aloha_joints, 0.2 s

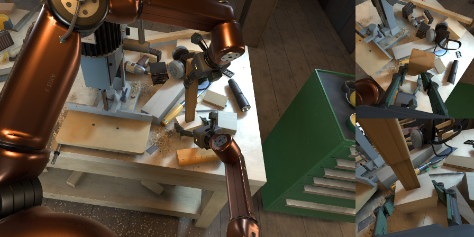R joints 73 -3 -60 31 -71 35 -60, 677 352 3, 21 82 -53, 97 -25 0, 99. L joints 130 57 -134 74 -70 77 -77, 666 366 234, 16 43 -89, 97 -24 5, 41. Torso joints 390. Camera 167 -52 801, 47 43 -77, 77 -63 12
[2.269, 0.992, -2.334, 1.296, -1.220, 1.338, -1.346, 0.30, 1.278, -0.047, -1.042, 0.544, -1.238, 0.607, -1.047, 0.72, 0.390]

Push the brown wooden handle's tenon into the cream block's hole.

[2.263, 0.954, -2.336, 1.280, -1.224, 1.357, -1.337, 0.22, 1.277, -0.050, -1.038, 0.536, -1.233, 0.612, -1.058, 0.64, 0.390]
